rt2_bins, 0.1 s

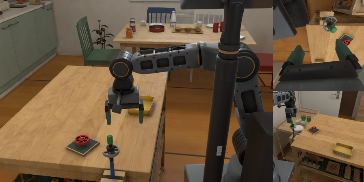R 111 421 1085, 1 0 -100, 0 100 0, 94. Base. Camera -687 399 1579, 90 -2 -44, -4 -100 -2

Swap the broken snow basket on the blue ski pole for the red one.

0 121 139 126 128 128 128 0 128 128 128
